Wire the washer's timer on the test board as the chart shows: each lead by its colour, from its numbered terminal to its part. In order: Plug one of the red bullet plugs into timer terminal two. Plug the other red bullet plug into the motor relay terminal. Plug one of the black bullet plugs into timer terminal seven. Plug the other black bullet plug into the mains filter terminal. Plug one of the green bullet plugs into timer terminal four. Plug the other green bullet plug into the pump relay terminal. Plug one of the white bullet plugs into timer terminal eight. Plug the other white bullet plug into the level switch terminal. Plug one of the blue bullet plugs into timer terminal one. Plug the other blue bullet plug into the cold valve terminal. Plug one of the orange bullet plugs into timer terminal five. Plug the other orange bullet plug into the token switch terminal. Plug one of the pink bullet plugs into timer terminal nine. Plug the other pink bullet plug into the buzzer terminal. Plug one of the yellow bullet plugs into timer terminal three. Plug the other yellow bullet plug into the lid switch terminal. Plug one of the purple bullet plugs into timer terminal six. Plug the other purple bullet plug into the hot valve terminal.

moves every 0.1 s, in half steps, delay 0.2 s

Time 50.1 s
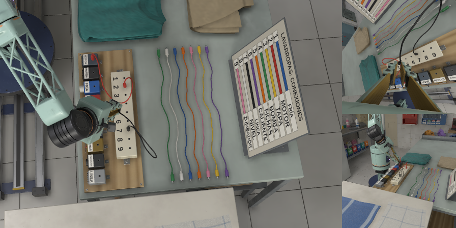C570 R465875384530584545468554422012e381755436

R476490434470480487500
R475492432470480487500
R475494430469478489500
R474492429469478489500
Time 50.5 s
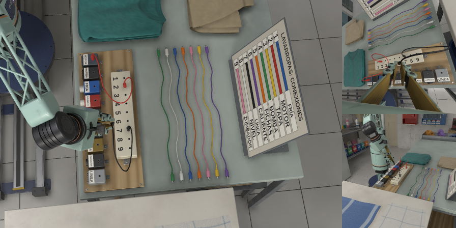C570 R460873372532588535484541410012e377753436

R473492427470478491500
R470496423470478491500
R470508417470478493500
R471524415471478495500
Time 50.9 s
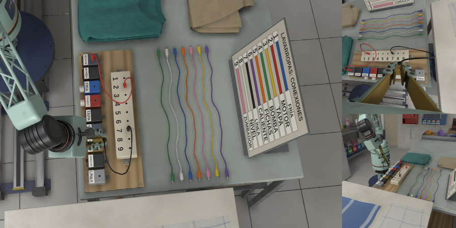C570 R454871355535591521505520402012e371751434

R477548423474478498500
R482568441479480501500
R490574463485484501500
R494562481490490501500
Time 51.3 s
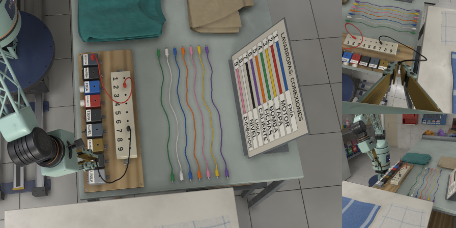C570 R448880340534593511522504403012e370757428

R497536492
hold
hold
hold
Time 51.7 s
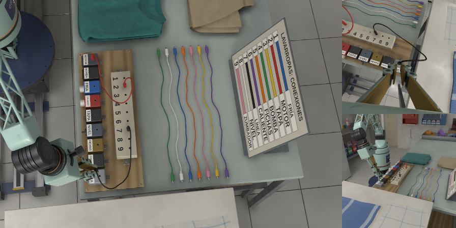C570 R447888337533594509527499404012e370760425

hold
hold
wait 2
R504524499
R506546500
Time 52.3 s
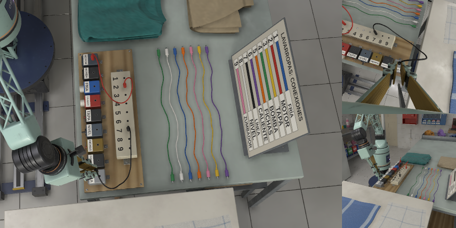C570 R448888337533594509527499404012e371760425

R506554500
R502540499
R499528498
R498526501
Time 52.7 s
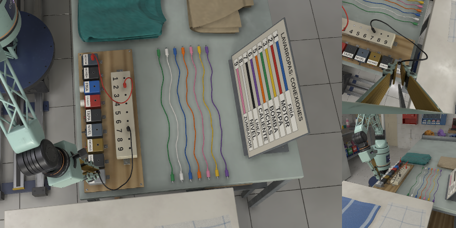C570 R449896337533594509527500404012e372764423

R499520503
R500518500
R500516500
R500520500
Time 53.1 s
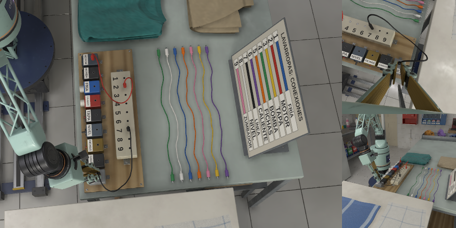C570 R448901337533594509527499404012e373765422

R501522502
R501526502
hold
hold
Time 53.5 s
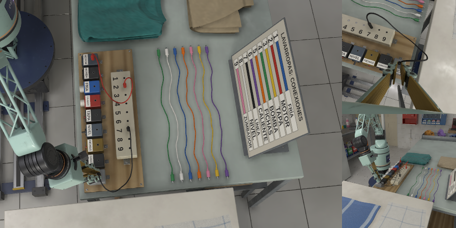C570 R448902337534594508527499404012e373766421

R501510502
R501502502
hold
hold
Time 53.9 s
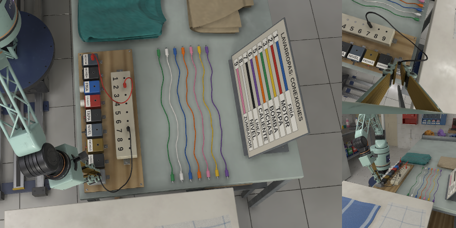C570 R448903337534594508527499404012e373766421

R501502502501498502510
R501502502503498501508
hold
R500500500500500500500
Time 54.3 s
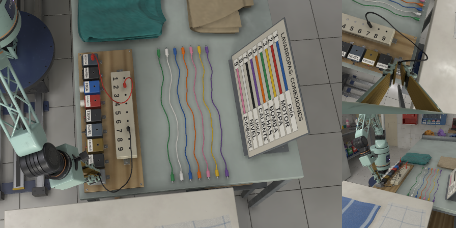C570 R448903337533594508527499404012e373766421

R503480501
R509450501
R511416503502504499500
R508398504506514498500
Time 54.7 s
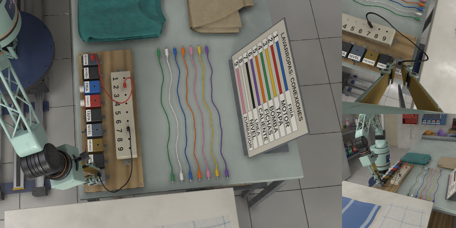C570 R449903337533594509527500404020e373766421

R509402520511520496500
R517426551518524498500
R528456577526526502500
R534478590531526504500
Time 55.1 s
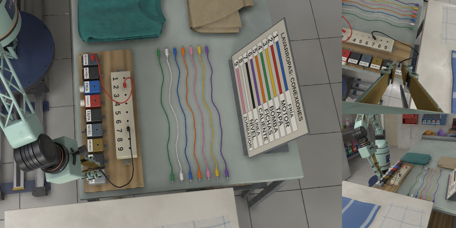C570 R451881340536593510517504401020e371756429

R532494590532524506500
R531502587534522508500
R532500584535522509500
R531500580535524509500
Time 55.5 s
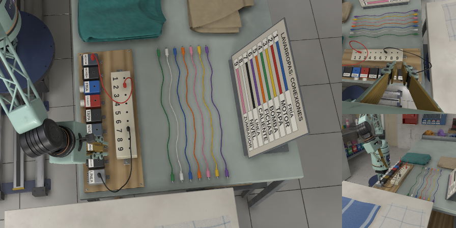C570 R458877358535591521497523403020e374753434

R529500581534524512500
R528500579534522512500
R530502577532520515500
R529502575532520515500
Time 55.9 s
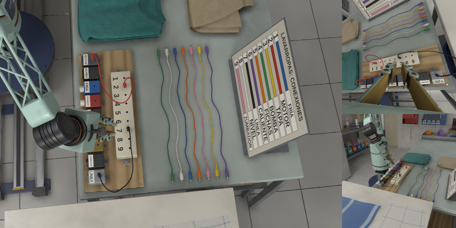C570 R463876372534588533480541411020e377753436

R531500574532522515500
R529500573533522516500
R528500573532520519500
R530500572532518519500
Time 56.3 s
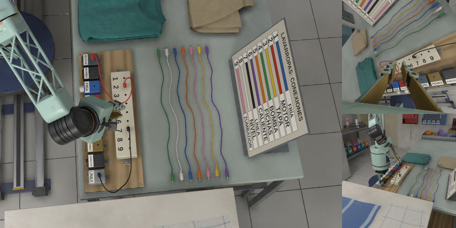C570 R470876390531583547459556428020e384756438

R530498572530518521500
R530498570530518521500
R530500572531516523500
R530500570529516524500
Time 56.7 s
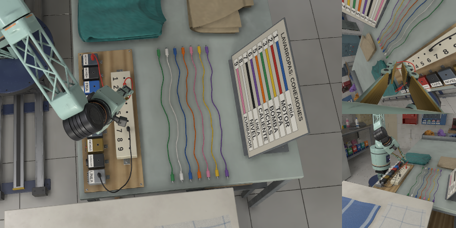C570 R476875403528577558443562445020e389758438

R533498573529514524500
R533498573528514527500
R535500573528512527500
R535500575526510527500
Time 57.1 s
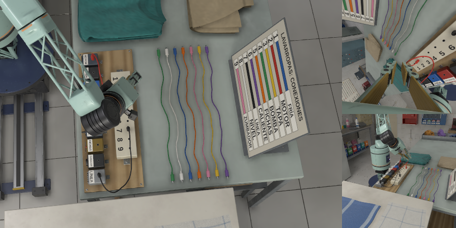C570 R483875420522568570425558467020e398764440

R534508575527510529500
R535516575527508531500
R534528571525508532500
R533540567523506532500
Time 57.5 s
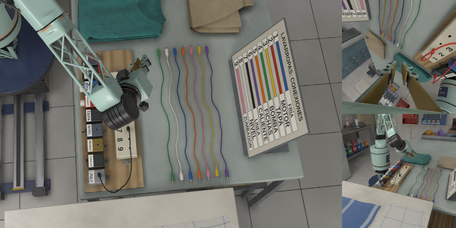C570 R491876436514558580412544483020e408771442

R529552562523506532500
R528564554523506532500
R524576547523506532528
R524584540521504531500
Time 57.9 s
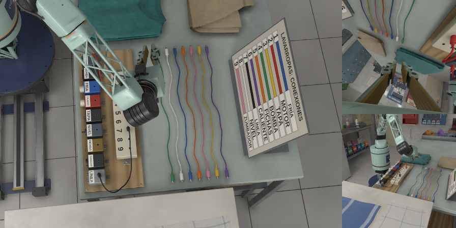C570 R497884449505547588403524492020e420786442

R520582535517504526500
R516570530511502520500
R509546520506502511500
R503522509
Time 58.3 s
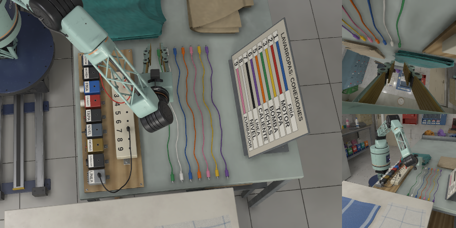C570 R502901458497535593400503496048e431805441

hold
hold
hold
R509518503498494501472
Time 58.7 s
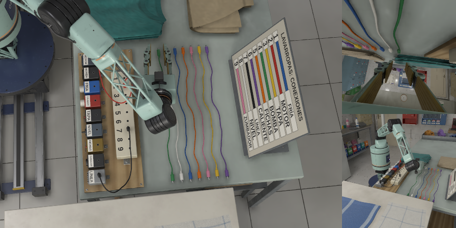C570 R503905459497534594400500497048e432808441

R516536505498488501500
R515546506500490500500
R503540503
R500530500
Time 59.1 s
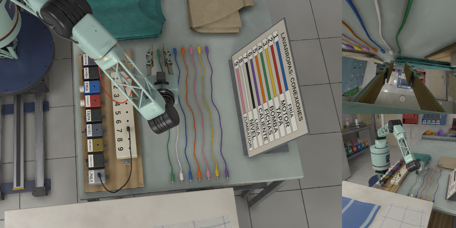C570 R505909460493535594400500493034e434812441

R502524499
R500514500
R500510500
hold
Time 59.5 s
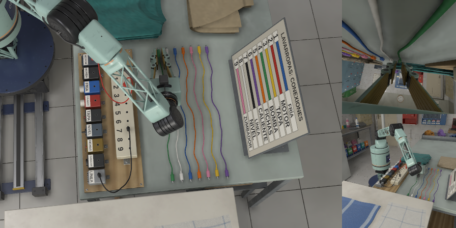C570 R505916460492534594400500491020e436819441

hold
R500500500500500500480
hold
R500500500
hold
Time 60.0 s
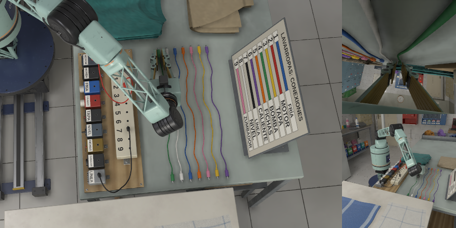C570 R505917460492534594400500491020e437820441

hold
hold
R499484498497500497500
R496454493494498489500
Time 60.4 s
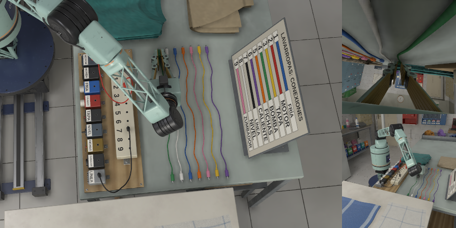C570 R505917460492534594400500491011e437820441

R489432487489498480500
R485428480484498472500
R484436478482496466500
R484442476480492466500
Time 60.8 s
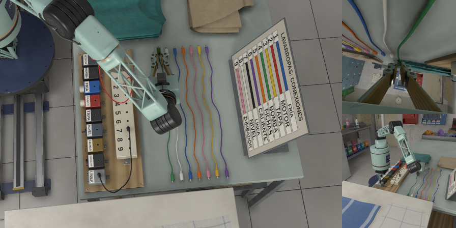C570 R504909459494537593401507491011e433810441

R484448476478490467500
R482452477478490467500
R482456477479490469500
R484458476477488470500
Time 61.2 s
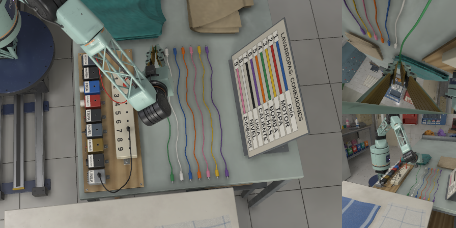C570 R501897454502550587406530485011e424789444

R484462476477488470500
R481464475475486470500
R480468473476486472500
R480470473476486472500
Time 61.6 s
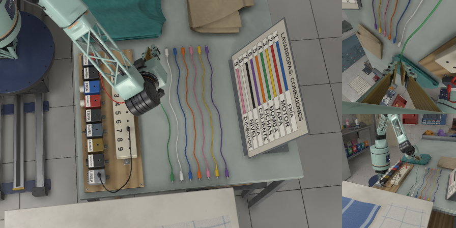C570 R497887449510562577418550470011e413769450

R480474473477484474500
R480476471475482475500
R482478472473482475500
R482480472473482475500
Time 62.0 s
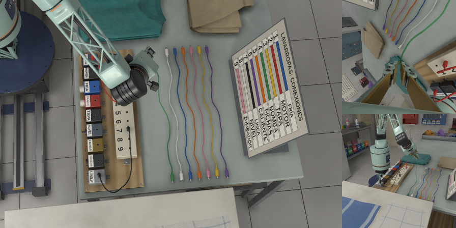C570 R492881443516572568434559453011e404757454

R482482470473482477500
R479484469474480479500
R480484471474478479500
R479486469472478480500
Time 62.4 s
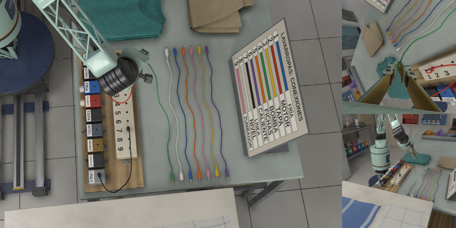C570 R488877437521580556452559435011e396747459

R479488469473478482500
R479488469473478482500
R481490468472478484500
R478490467472476484500
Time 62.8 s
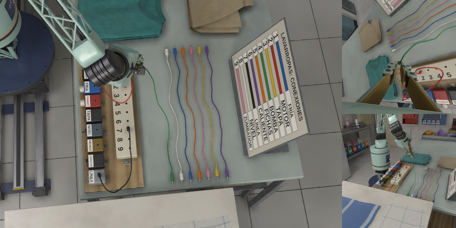C570 R484875431525585546470552420011e391741462

R480490465472476486500
R477492463470476487500
R477494463471476489500
R475494462471476489500
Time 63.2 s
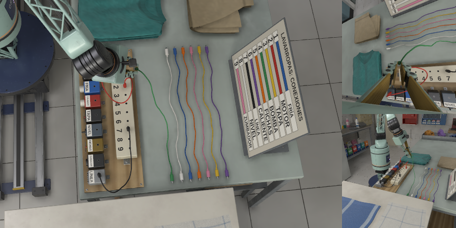C570 R479873423529590532493535407011e383733468

R475498456470474491500
R473502452470474493500
R475508451473476494500
R474514454475480496500
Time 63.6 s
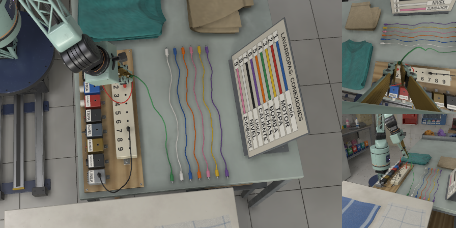C570 R474872414532593519514515402011e378729470

R480512466482486497500
R491506484
R499502496
hold
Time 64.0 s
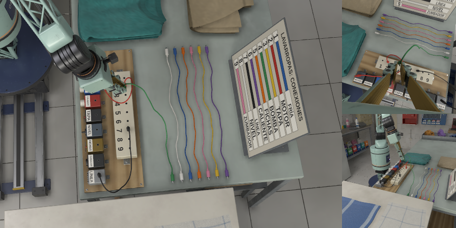C570 R470874407534594510526501404011e376728470

R500500500498500501500
R500500500
hold
hold
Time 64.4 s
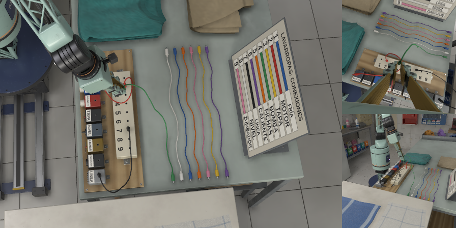C570 R469874406533594509527500404011e376728470

hold
R499526511
R500552519502500499500
R502568525
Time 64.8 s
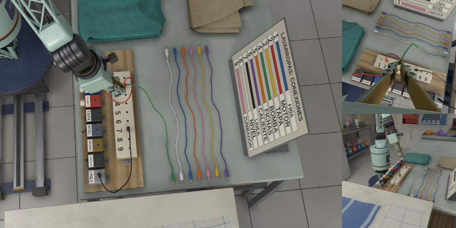C570 R470874406533594509527500404011e376728470

R499562522
R499562515
R500560506
R501558502
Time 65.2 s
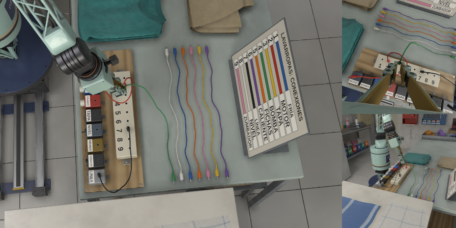C570 R470888411533594510527500404011e380732467

R499556498
R501536489
R502512480
R503498476
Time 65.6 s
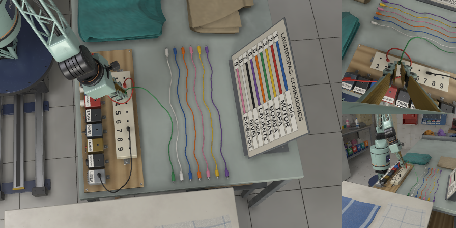C570 R470900411533594510527501404011e385737463

R503498476
R501502485
R500504494
R500508500
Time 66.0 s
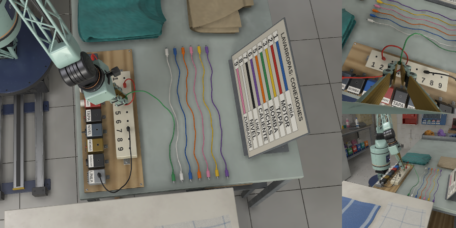C570 R470900407533594510527501404011e385738461

R500510500
R501514502
R500518500
R500520500
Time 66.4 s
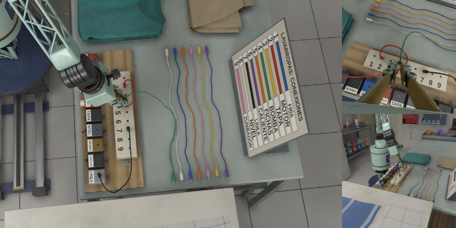C570 R470902406533594509527500404011e385739460

R500522500
R501516502
hold
R501508502
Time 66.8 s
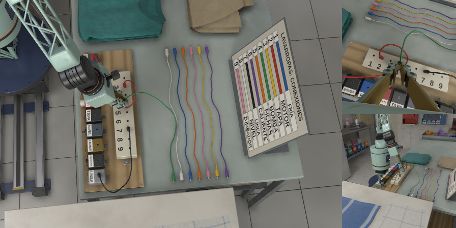C570 R470903406534593510527500404011e386740459

R501502502
R501500502
hold
hold
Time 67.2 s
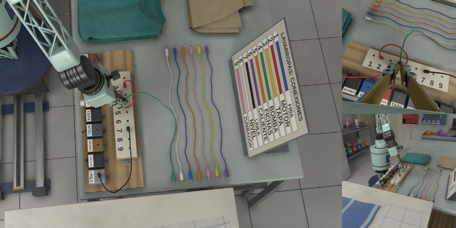C570 R470903406533594509527500404011e386740459

R501500502502500499510
R501500502501500502509
hold
R500500500500500500500
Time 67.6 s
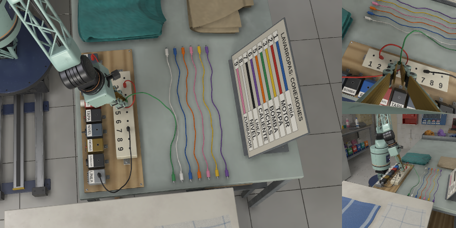C570 R470903406533594510526500404014e386740459

R504484501
R512452504
R513422515496494501500
R504408526491486505500
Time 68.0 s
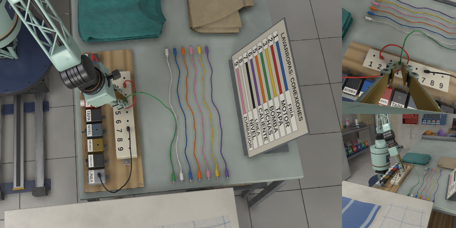C570 R470902406533594510526500404021e386740460

R505412522484480508500
R511420503477478512500
R523442475473476513500
R533466453472476516500
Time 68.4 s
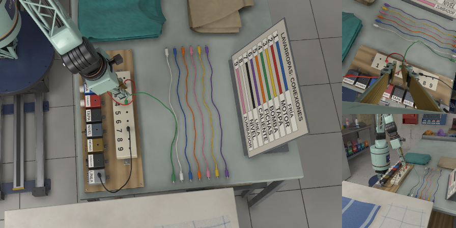C570 R472885410530595506534495406021e381731470

R540486438472476518500
R544494437470478518500
R541496440468480519500
R540498444468480517500
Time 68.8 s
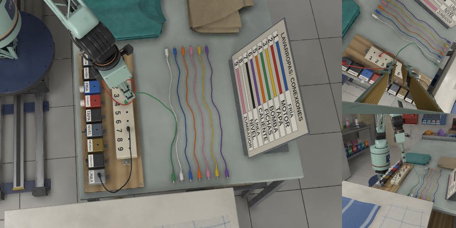C570 R479876400518598490553482417021e388733474

R541500446468480517500
R539500447466480518500
R538500449466482520500
R538498449464482518500
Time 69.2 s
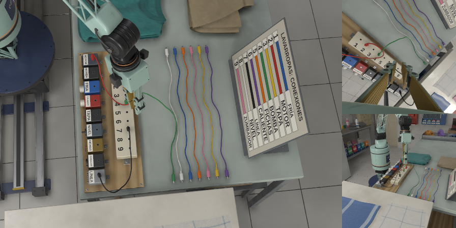C570 R487875389508596473568475431021e398739475

R538500449464482518500
R537500452464482518500
R539502451464482518500
R539504451464482518500
